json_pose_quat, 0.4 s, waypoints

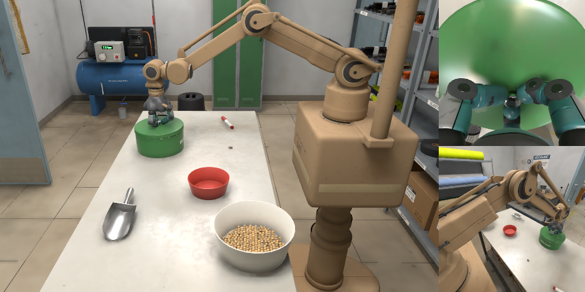R 733 -116 112, 0 0 -100, 99 14 0, 16, tips 0 -18 107, 16 9 109, -16 9 109. Camera 474 1198 663, 1 -89 -45, -100 -1 0
{"arm": {"position": [0.733, -0.116, 0.112], "rotation": [0.001, -0.655, -0.755, -0.001], "gripper": 0.016, "thumb": [0.000, -0.018, 0.107], "index": [0.016, 0.009, 0.109], "middle": [-0.016, 0.009, 0.109]}}

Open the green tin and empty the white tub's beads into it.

{"arm": {"position": [0.733, -0.116, 0.136], "gripper": 0.001, "thumb": [0.000, -0.012, 0.103], "index": [0.007, 0.004, 0.101], "middle": [-0.007, 0.004, 0.101]}}
